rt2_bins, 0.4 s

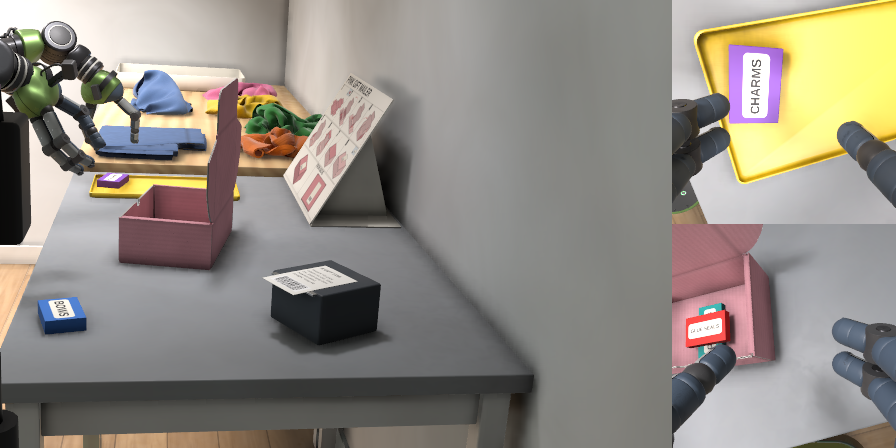R 510 -172 988, 62 20 -76, 0 -97 -26, 60, tips 0 -39 146, 12 37 146, -12 38 147. L 377 401 889, 22 13 -97, 98 -2 22, 66, tips 0 42 145, 12 -41 147, -12 -41 147. Base. Camera 953 -1481 1284, -4 96 -28, 100 6 7

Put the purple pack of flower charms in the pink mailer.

0 128 128 128 128 128 128 134 128 128 128 128 128 128 128 128 128 125 128 111 120 143 128 122 128 128 128 128 128 128 128 128 128 128 128 128
